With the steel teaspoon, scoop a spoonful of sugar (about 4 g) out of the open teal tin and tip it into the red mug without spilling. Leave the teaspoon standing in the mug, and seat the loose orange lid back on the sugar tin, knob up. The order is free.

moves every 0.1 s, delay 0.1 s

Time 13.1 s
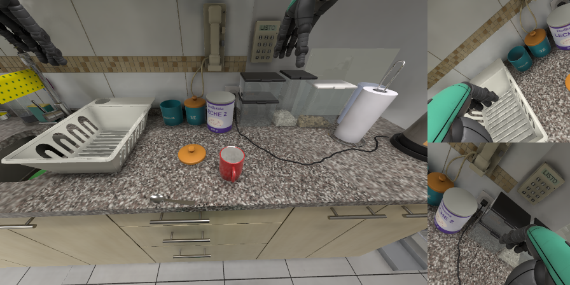C539 R543512343499600500497500600096t515488623i521606624m504606625r487607622l472604602e602509275 L425511311500600499502499400096t515512623i521394624m504394625r487393622l472396602e377512237

hold
Rm500498500
Ri498500500m500481499r500489501l500498501
Ri496500500m500456485r500458494l502476507
Ri495500500m502445462r502437467l506446496
Rm502460457r503451448l507440468
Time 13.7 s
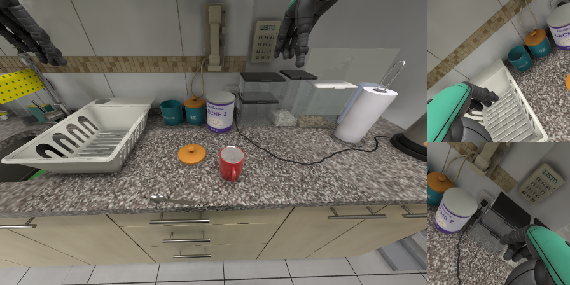C539 R543512343500600500497500600085t515488623i518605624m504571617r487575620l473588608e602509275 L425511311500600499502499400096t515512623i521394624m504394625r487393622l472396602e377512237

Ri498500500m502484470l505463455
Rm501496488l501490466
Rm500499494l500500486
Ri500499500m500500495r500500495l500501494
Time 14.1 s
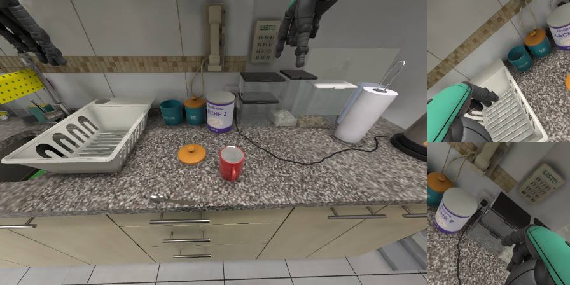C539 R543512343500600500497500600072t515488623i515605624m506543579r490540571l478538564e602509275 L425511311500600499502499400096t515512623i521394624m504394625r487393622l472396602e377512237

R495504497t500506501i500494501
R487511493500501500500t500511501i500489501
R477519488t500512501i500486498
R468526483500502500500t500511499i500486492
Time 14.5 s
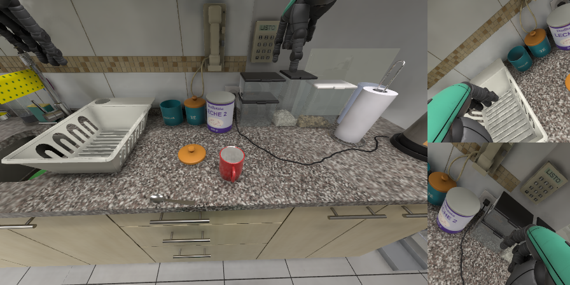C539 R539515341500600500498500600058t515496624i515596625m506544574r490540566l479539560e602510275 L425511311500600499502499400096t515512623i521394624m504394625r487393622l472396602e377512237

R462532480500502500500t500511493i500486484
R458535478500502500500t500513485i500489486
R457536478500502500500t500510484i501490491
R457536477500503500500t501508489i502490497
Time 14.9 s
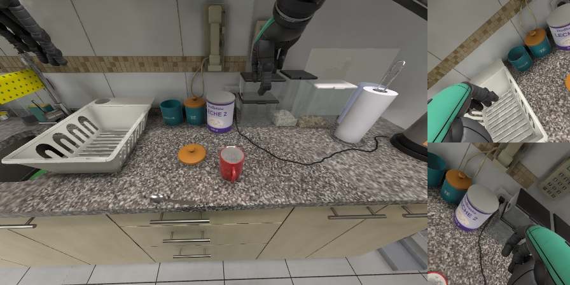C539 R524529333500600500501500600033t516513614i516577609m506544574r490540566l479539560e599512278 L425511311500600499502499400096t515512623i521394624m504394625r487393622l472396602e377512237

R458536478t501511495i501490499
R458536477500502500500t501510498i500495500
R458536478500502500500t501510500i500496501
R458536477500503500500t500501499i501495498m500500499r500500499l500500499
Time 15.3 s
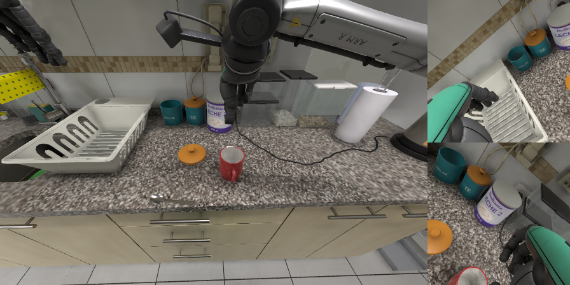C539 R506544323500600500504500600016t517525606i517567608m506544574r490540566l479539560e590513285 L425511311500600499502499400096t515512623i521394624m504394625r487393622l472396602e377512237

R457536477t500495500i501498500m500500501r500501500
R457536477500502500500t500499500i500499500m500500501
R458536478500502501500t501503500
R458536478500503501500l501500501
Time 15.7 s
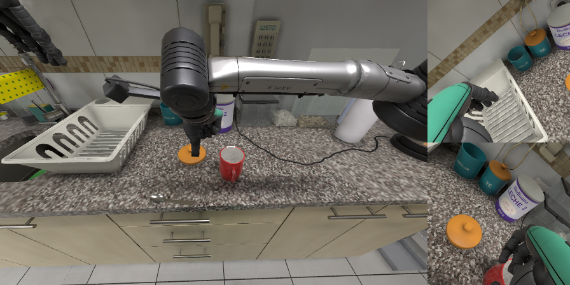C539 R488559314500600500508500600015t517524606i518564608m506543574r490541566l478539559e575516292 L425511311500600499502499400096t515512623i521394624m504394625r487393622l472396602e377512237

R458536478500503500500t500502499i500498499
R458536477500502500500t501509497i502491496m500500497r500500498l500500499
R466538481t500502500i500501500m500501500r500499500l499500500
R477541487500501501500t500504500i500498500m500500499r500500499l500500499
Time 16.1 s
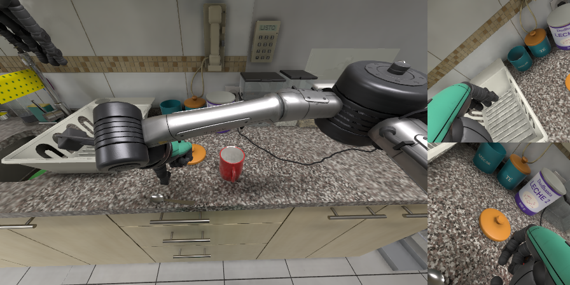C539 R471574304500600500511500599005t518532605i519559605m506543573r490541565l479539559e555520296 L425511311500600499502499400096t515512623i521394624m504394625r487393622l472396602e378512237

R489537494t500497502i499505502m500500502r500500501l500500501
R497527498t500498501
R500515500m500500501
R501506500500500500500
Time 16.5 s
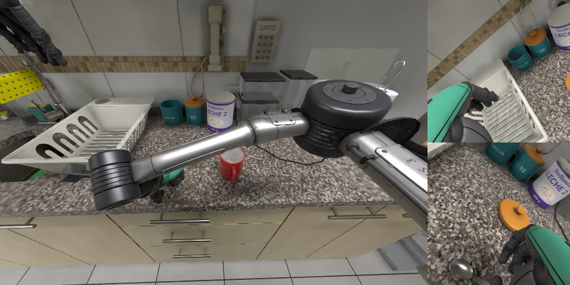C539 R467588302500600500512500599009t518530606i518564607m506544574r490540566l478539560e547527296 L425511311500600499502499400096t515512623i521394624m504394625r487393622l472396602e377512237

hold
hold
R500501500
R500507500
R500514500
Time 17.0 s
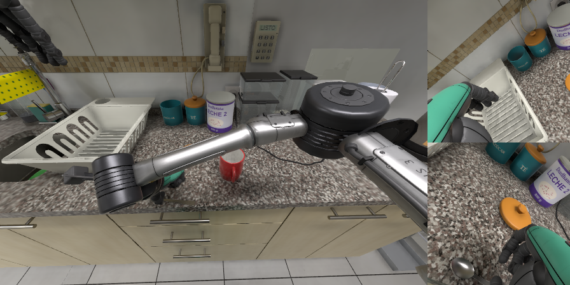C539 R467589302500600500512500599009t518530606i518564607m506544574r490540566l478539560e546528296 L425511311500600499502499400096t515512623i521394624m504394625r487393622l472396602e377512237

R499519500
R499520499500501500500
R500518499
R500513500
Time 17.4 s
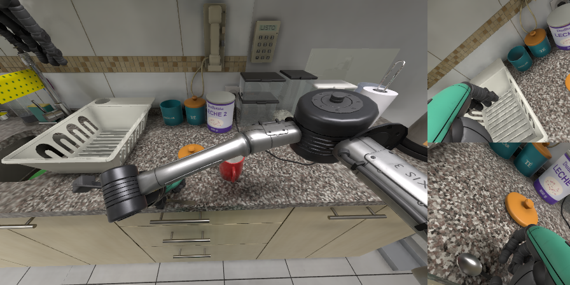C539 R467596302500600500513500599009t518530606i518564607m506544574r490540566l478539560e545530296 L425511311500600499502499400096t515512623i521394624m504394625r487393622l472396602e377512237

R500507500
hold
hold
R501500500
R501502500
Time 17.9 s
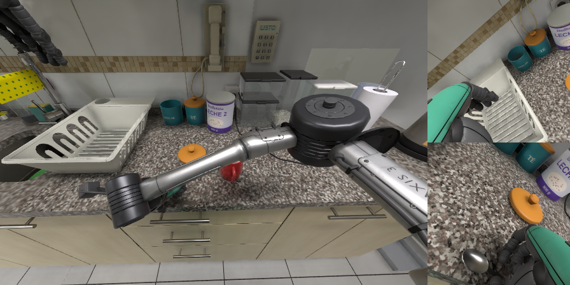C539 R467600302500600500513500599009t518530606i518564607m506544574r490540566l478539560e545532296 L425511311500600499502499400096t515512623i521394624m504394625r487393622l472396602e377512237

R500504500
R500506500
R500506500
R500506500
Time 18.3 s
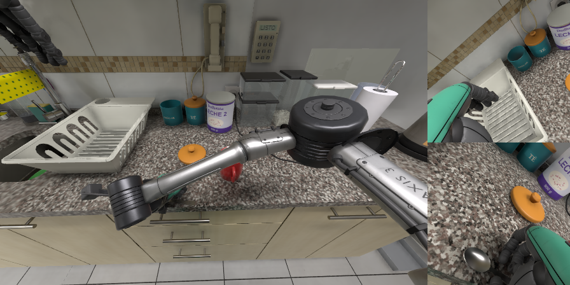C539 R467602302500600500513500599009t518530606i518564607m506544574r490540566l478539560e545533296 L425511311500600499502499400096t515512623i521394624m504394625r487393622l472396602e377512237

R500500500
hold
hold
hold
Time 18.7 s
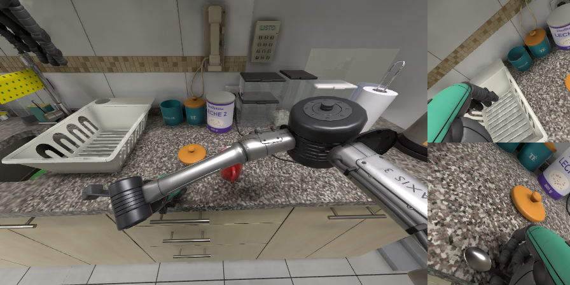C539 R467602302500600500513500599009t518530606i518564607m506544574r490540566l478539560e545533296 L425511311500600499502499400096t515512623i521394624m504394625r487393622l472396602e377512237

hold
Ri500500501
Rt500501501
Rt500505501i500496501
Rt500505500i500495500
Ri500495500
R500501499i501495500
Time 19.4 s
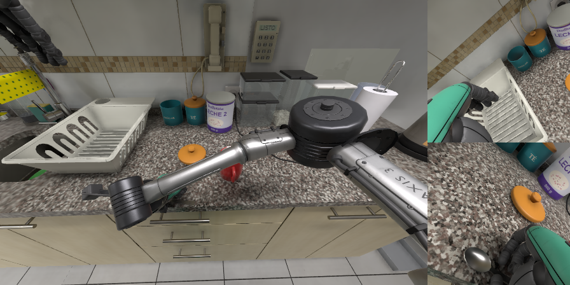C539 R467602302500600500513500599004t518533607i518561608m506544574r490540566l478539560e545533296 L425511311500600499502499400096t515512623i521394624m504394625r487393622l472396602e377512238

Rt500501500i501495500
Rt500502500i501495500
Rt500502500i500495500
Rt500503500i500496500
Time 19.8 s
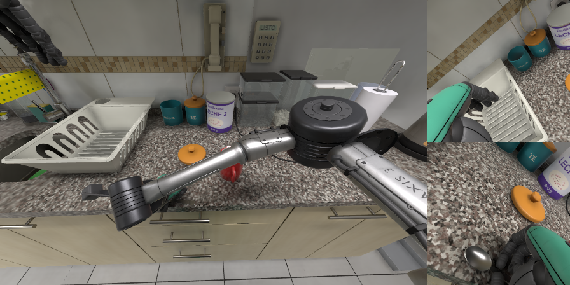C539 R467602302500600500513500599000t518535606i519556608m506544574r490540566l478539560e544533296 L425511311500600499502499400096t515512623i521394624m504394625r487393622l472396602e377512237

Rt500499499i500499499
Rt501503498i501497498m500500498r500500498l501500498
Rt501506496i501494496m500500497r500500497
Rt501507496m500500497l501501497
Rt500508496i501493496m500500497r500500497
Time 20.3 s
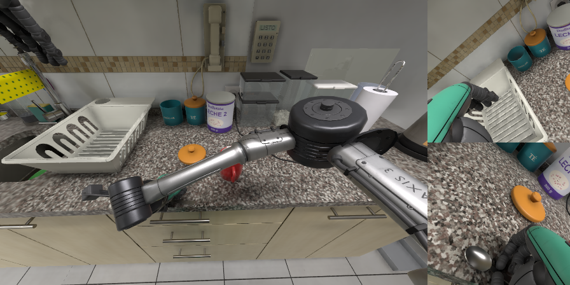C539 R467602302500600500513500599000t518536606i519554607m506544572r490540564l479539558e544533296 L425511311500600499502499400096t515512623i521394624m504394625r487393622l472396602e377512237

Rt501508496m500500497r500500497l501500497
Rm500500497r500500497l500500498
Rm500500497r500500497l500500498
R500500500m500500497r500500497l500500498
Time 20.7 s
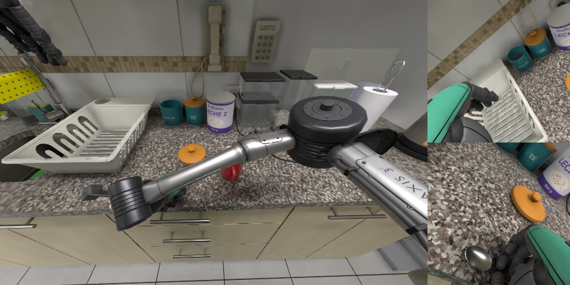C539 R467602302500600500513500599000t518536606i519554607m506544568r490540561l479540555e544533296 L425511311500600499502499400096t515512623i521394624m504394625r487393622l472396602e377512237

R500497500
R500492500m500500497r499501498l500501498
R500488500
R500486500
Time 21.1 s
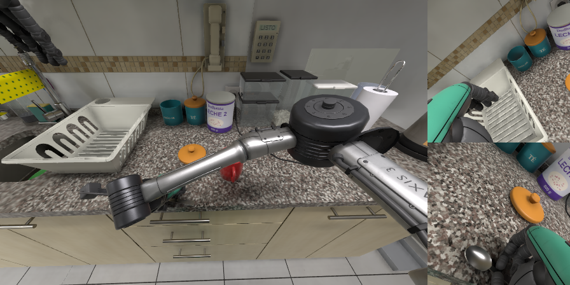C539 R467600302500600500513500599000t518536606i519554607m507544565r490541558l479540552e545532296 L425511311500600499502499400096t515512623i521394624m504394625r487393622l472396602e377512237

R500478500m500501498r500501499l500501499
R501467500
R506457503
R513452507t500508496r500501499
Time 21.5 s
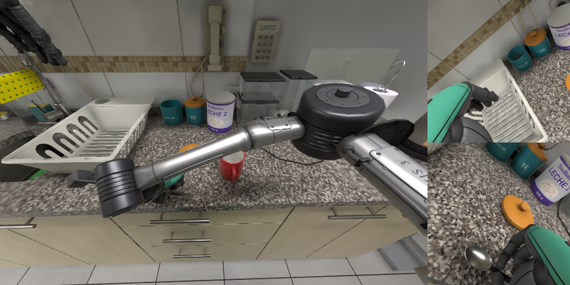C539 R467589302500600500513500599000t518536606i519554607m507545563r490542557l478542551e546528296 L425511311500600499502499400096t515512623i521394624m504394625r487393622l472396602e378512237

R525454514499501500500
R538461520499503500500
R547469525500503500500e549479493
R551475527500503500500e551480489
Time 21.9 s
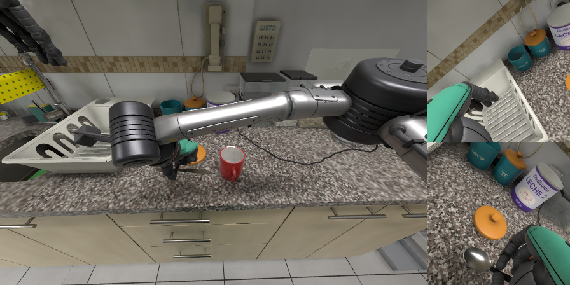C539 R479572309500600500516500599000t517536606i519554607m507545562r490542556l478542551e558519296 L425511311500600499502499400096t515512623i521394624m504394625r487393622l472396602e378512237

R552484528500503500500
R553493528500503499500
R551502527499503499500
R547506526499503499500
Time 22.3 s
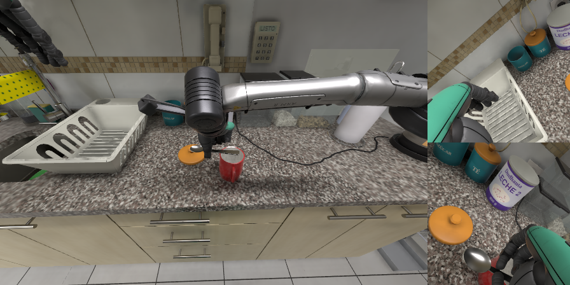C539 R503567322500600500520500598000t517536606i519554607m507545562r490542556l478542551e584516289 L425512311500600499502499400096t515512623i521394624m504394625r487393622l472396602e377512238

R537507520500503500500
R526506514
R514503507
hold
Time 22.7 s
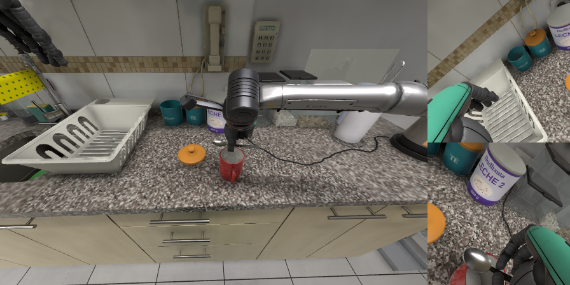C539 R514569328499600499523501597000t517536606i519554607m507545562r490542556l478542551e592519285 L425512311500600499502499400096t515512623i521394624m504394625r487393622l472396602e377512237

R500499500
R500499500500501499500
hold
hold
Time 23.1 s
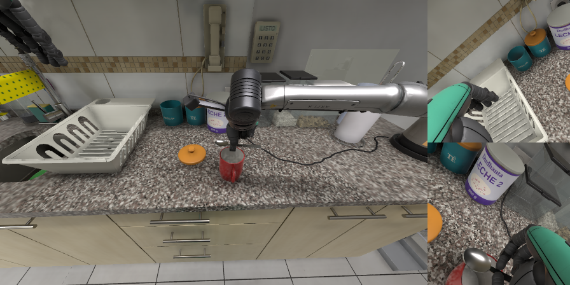C539 R515569329500600500523500597000t517536606i519554607m507545562r490542556l478542551e593519285 L425512311500600499502499400096t515512623i521394624m504394625r487393622l472396602e377512237

R501508501
R501516501
R502519501
R501517500501500501500
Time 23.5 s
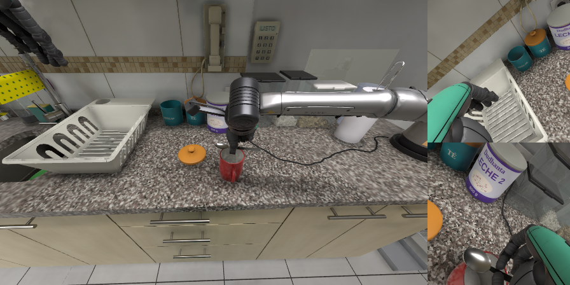C539 R515573329500600499523501597000t517536606i519554607m507545562r490542556l478542551e593520285 L425512311500600499502499400096t515512623i521394624m504394625r487393622l472396602e377512238

R501513500
R500510500t501506497i501495498
R500506500t500502499i500498499
Rt500499500i500501500
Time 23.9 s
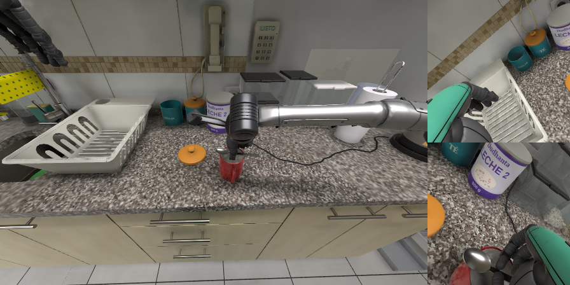C539 R515579329499600500523500597000t517536606i519554608m507545562r490542556l478542551e594523285 L425512311500600499502499400096t515512623i521394624m504394625r487393622l472396602e377512237

Rt500498500
Rt500497500i500502500
Rt500495501i499507500m500499503r500499502l500499501
Rt500497500i499507500m500499507r500497503l500499504
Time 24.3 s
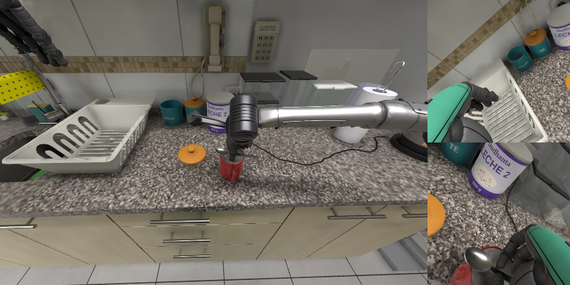C539 R515579329499600500523500597002t517533606i519556608m507545563r490542556l478542551e594523286 L425512311500600499502499400096t515512623i521394624m504394625r487393622l472396602e377512237

Rm500499508r500499506l500499503
Rm500500506r500499504l501499505
Rm500500505
Rm500500502r500500502l501499504
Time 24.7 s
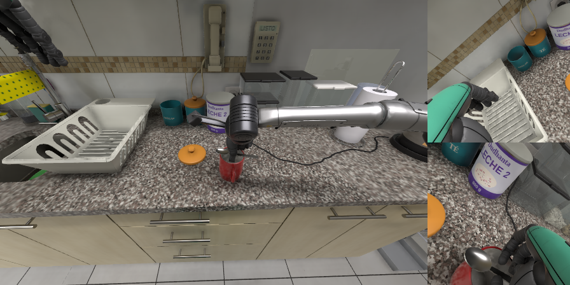C539 R515579329499600500523500597007t517531606i518563608m507543571r490540562l479540556e594523286 L425512311500600499502499400096t515512623i521394624m504394625r487393622l472396602e377512237

Rm500500502r500500502l500500502
Rr500500502
R500498500r500500502l500500501
R500490500r500500502
R500481499
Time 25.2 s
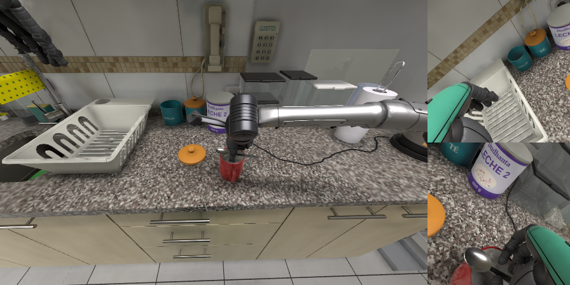C539 R515578329499600500523500597007t517531606i518563608m507543574r490540565l479539559e594523286 L425512311500600499502499400096t515512623i521394624m504394625r487393622l472396602e377512237

R501473499499500499500
R501469499
R500472500
R500481500
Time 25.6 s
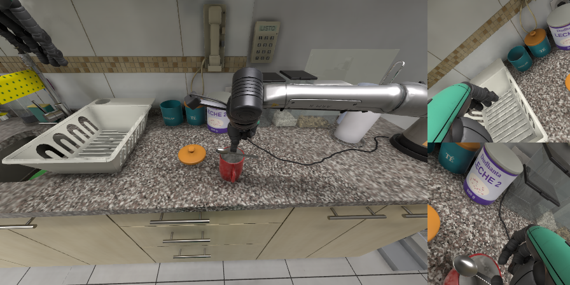C539 R516566329500600500523500597007t517531606i518563608m507543574r490540566l479539560e594518284 L425512311500600499502499400096t515512623i521394624m504394625r487393622l472396602e377512238

R500491500
hold
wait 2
Rt501497504i499505506
Rt501486514i497517515
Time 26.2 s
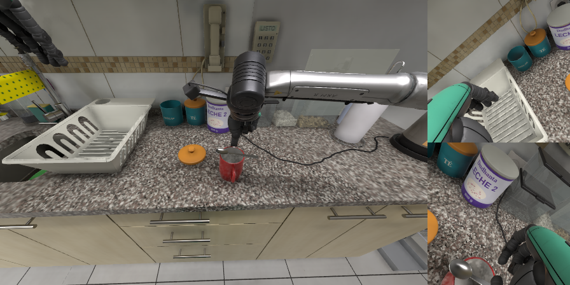C539 R516564329500600500523500597007t517531606i518563608m507543574r490540566l479539560e593517284 L425512311500600499502499400096t515512623i521394624m504394625r487393622l472396602e377512237

Rt500472517i497533516
Rt500464512i499535508
Rt499472503
Rt498485499i501509499
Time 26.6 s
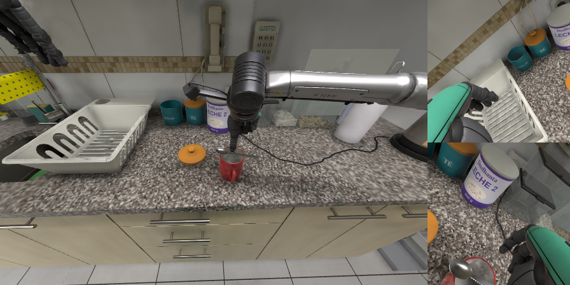C539 R515564329500600500523500597060t518497625i515601625m507543574r490540566l479539560e593517284 L425512311500600499502499400096t515512623i521394624m504394625r487393622l472396602e377512237

hold
hold
R504499499499502503500t499506501i500498501
R508498499496505506500t499511501i499493501
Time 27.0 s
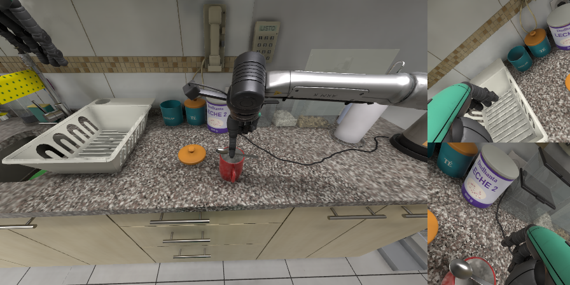C539 R515564329500600500523500597070t516488623i515604624m507543574r490540566l479539560e593517284 L425512311500600499502499400096t515512623i521394624m504394625r487393622l472396602e377512237

R513498498493509511500t499512501i499488501
R516499497491512514500t500512500i500488500
R521498496489515518500t500511500i500490500
R524498496488517521500t500511500i500490500
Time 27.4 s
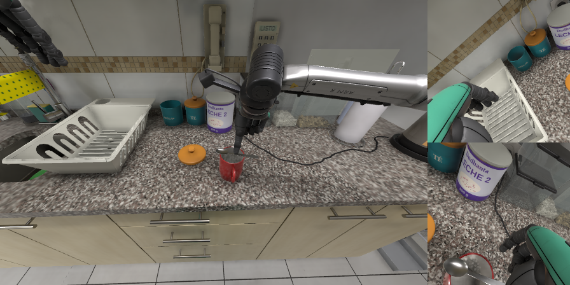C539 R520563328486599492533512593050t515502625i515591626m507543574r490540566l479539560e600520281 L425512311500600499502499400096t515512623i521394624m504394625r487393622l472396602e377512237

R527498496487519523500t500512500i500489500
R527498495486519524500t500511500i500489500
R527498494485519524500t500509500i500488500
R526499493485519523500t500508500i500487500
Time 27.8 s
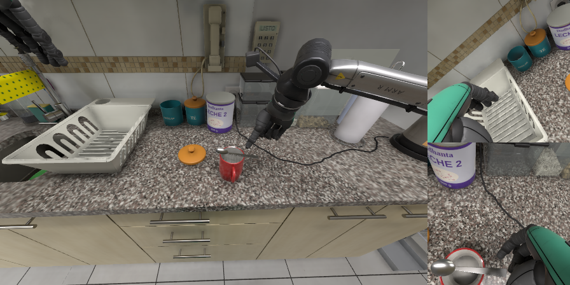C539 R529562326453586483547542578029t515516625i515578626m507543574r490540566l479539560e612526270 L425512311500600499502499400096t515512623i521394624m504394625r487393622l472396602e377512237

R526500493485519523500t500509500i500494500
R525502494486519524500t500502500i500497500
R521507494486519524500t500504499i501493499r500500499l500500499
R516513495486519523500t500502500i500497500r500500501l501500500
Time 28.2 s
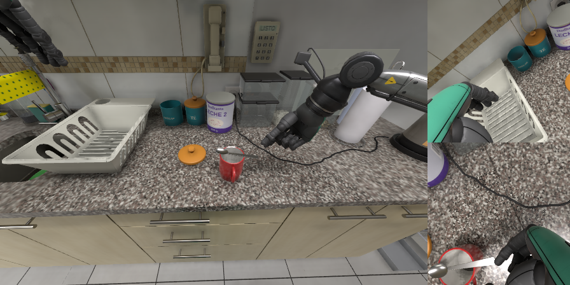C539 R538561324422561484546572552015t515525625i515568626m507543574r490540566l479539560e622531256 L425512311500600499502499400096t515512623i521394624m504394625r487393622l472396602e377512237

R511518495485519523500t500503499i500496499r499500500
R509520496486519523500t501508498i501493498m500500498r500500499l500500499
R508521496487518523500t500502500i500501500m500500501r500501500l499500500
R507520496487517521500r500500501
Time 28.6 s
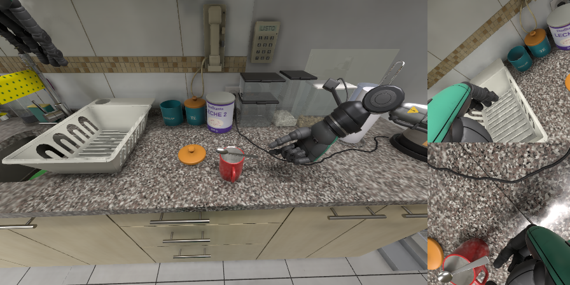C539 R543566322405530499529593524008t515529624i516561625m507543573r490540566l479539559e626535243 L425512311500600499502499400096t515512623i521394624m504394625r487393622l472396602e377512237

R506517496489515518500r500500501l500500501
R505513497491512514500
R503509498494509510500l501500500
R501506499496505507500
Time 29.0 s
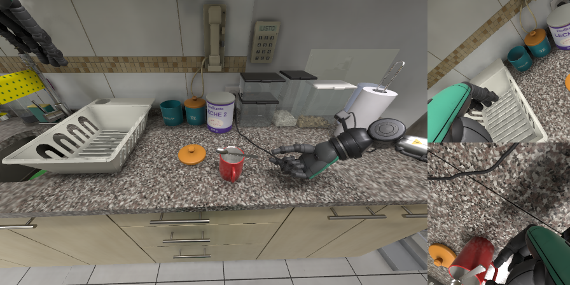C539 R545573322402505518506600504009t515529624i515564625m507543575r490540566l478539560e628536235 L425512311500600499502499400096t515512623i521394624m504394625r487393622l472396602e377512238

hold
R501501500499501501500
hold
hold
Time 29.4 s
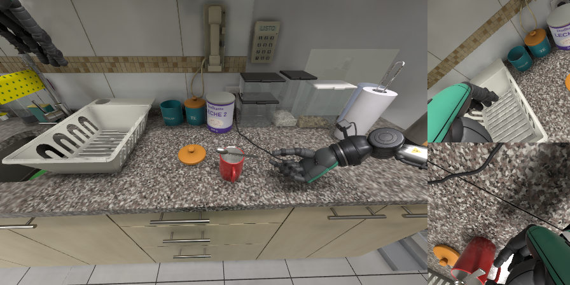C539 R546574322403500523500600500010t515529624i515564625m507543575r490540566l479539560e628536234 L425512311500600499502499400096t515512623i521394624m504394625r487393622l472396602e377512237

R499499499
hold
R495501502501499500500
R486505505501498500500
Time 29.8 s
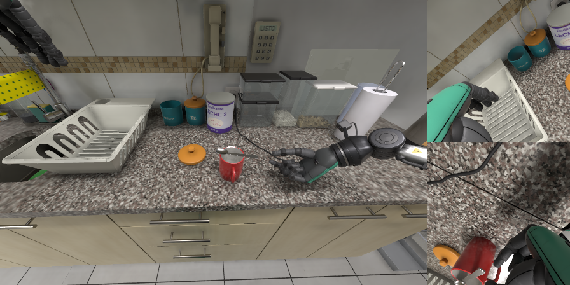C539 R545574322403500523500600500010t515529624i515564625m507543575r490540566l479539560e629536233 L425512311500600499502499400096t515512623i521394624m504394625r487393622l472396602e377512237

R478508507500498500500
R475508509500498500500
R477506508
R480503505
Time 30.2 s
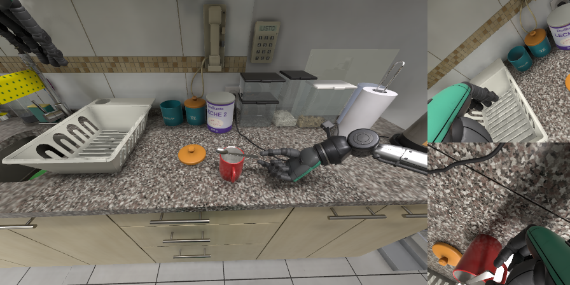C539 R537577324402500520500600501009t515529624i515564625m507543575r490540566l479539560e627538240 L425512311500600499502499400096t515512623i521394624m504394625r487393622l472396602e377512237

R487501502e497499511
R494499501500500500500
hold
hold
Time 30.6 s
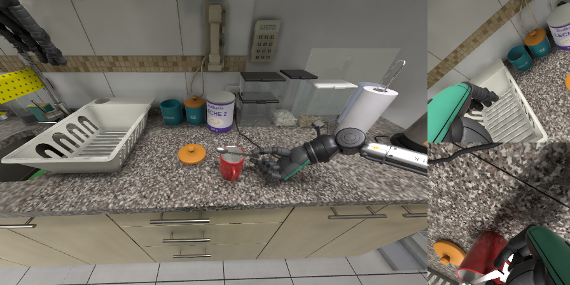C539 R532577325402500520500600501009t515529624i515564625m507543575r490540566l479539560e626538245 L425511311500600499502499400096t515512623i521394624m504394625r487393622l472396602e377512237

hold
Rt500505500i500496500
hold
Rt500505500i501495500
Rt500504500i501495500
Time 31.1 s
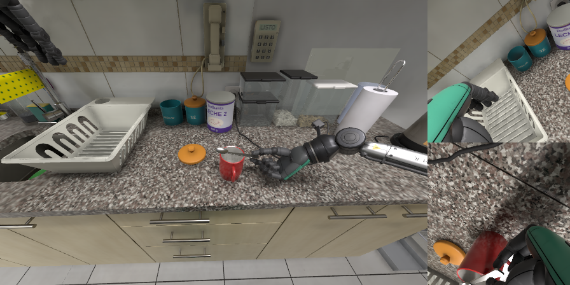C539 R532577325402500520500600501003t515534624i516560625m507543575r490540566l479539560e626538245 L425511311500600499502499400096t515512623i521394624m504394625r487393622l472396602e377512237

Rt500504500i501495500
Rt499504500i500495500
Rt499504500i500495500
Rt500504500i501495500
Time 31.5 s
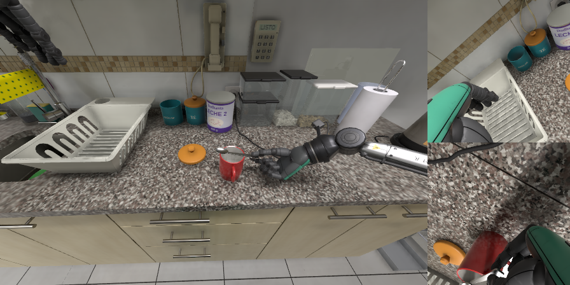C539 R532577325402500520500600501000t515538625i516554626m507543575r490540566l479539560e626538245 L425511311500600499502499400096t515512623i521394624m504394625r487393622l472396602e377512238

Rt501506498i501494498m500500499
Rt502519492i503482491m500500497r500500497l500500498
Rt504530484i506471483
Rt504532483i504469481m500500497r500500497l501500497
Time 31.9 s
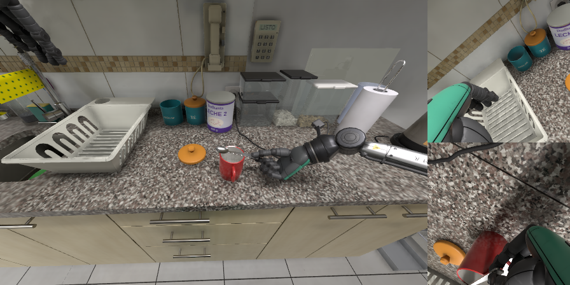C539 R532577325402500520500600501000t514541623i521551625m507544572r490540564l479539558e626538245 L425511311500600499502499400096t515512623i521394624m504394625r487393622l472396602e377512237

Rt506530484m500500497r500500497
Rt510529485m500500497r500500497l501501498 Lm500501500
Rm500500497r500500497l500500498 Li498500500m500515500r500508501l500501501
Rm500500497r500500497l500500498 Li496500500m500547485r500538496l502520507
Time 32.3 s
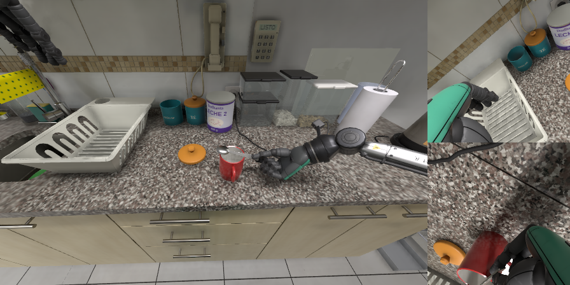C539 R532577325402500520500600501000t510542623i518551625m507544569r490540561l479540555e626538245 L425511311500600499502499400096t515512623i521394624m504395625r487393622l472396602e377512237

Rt512530484m500500497l500500498 Li495500500m501554465r502562471l505552498
Rm500500497r500501497l500501498 Lm502540454r502552451l507562471
Li498500500m502516466r503525452l505539452
Rt513530484i506470482m500501498l500501498 Lr501504474l502512463
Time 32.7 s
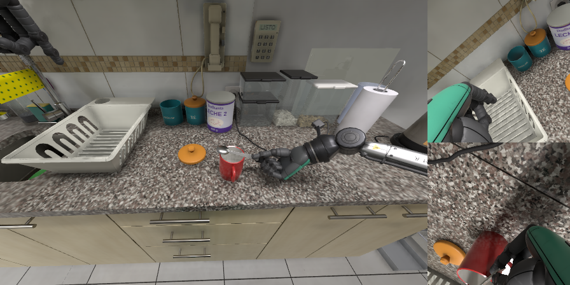C539 R532577325402500520500600501000t510543623i517551625m507544565r490540558l479540553e626538245 L425511311500600499502499400072t515512623i516396624m505454584r490459583l478458588e377512237

Lm501501494l500499484
Rt514530484m500501498r499501499l500501499 Lm500501498r500500498
L501503506t500495501i500505501r500500499l500500498
L503508516501499500500t500489502i500511502
